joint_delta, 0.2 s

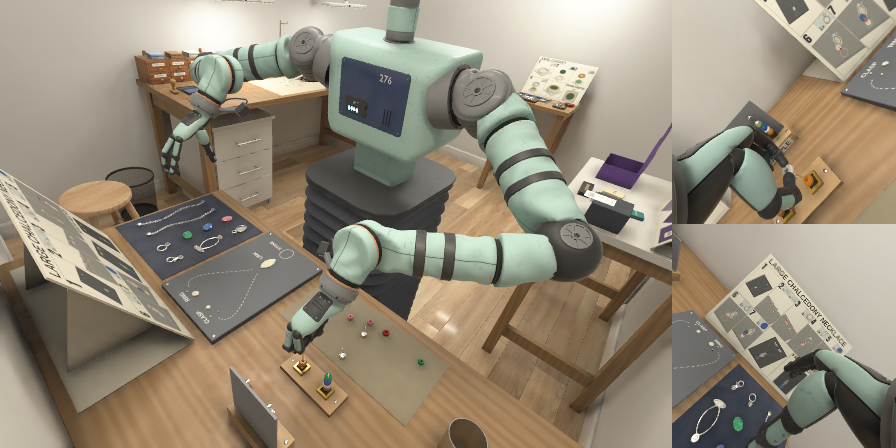R joints 43 66 -37 136 79 -107 103, 414 -217 219, 0 0 -100, 100 0 0, 81, tips 13 -10 103, 18 89 104, 3 90 105. L joints 42 60 -59 114 49 -77 92, 468 224 71, 0 0 -100, -100 0 0, 4, tips 14 -27 90, 16 -48 92, 6 -37 54. Torso joints 302. Base. Camera 727 472 582, -63 -52 -57, -69 72 10

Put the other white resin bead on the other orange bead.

R500500500501500500500500t500500500 L501498500488500508493496t501497499i500504498m500500500
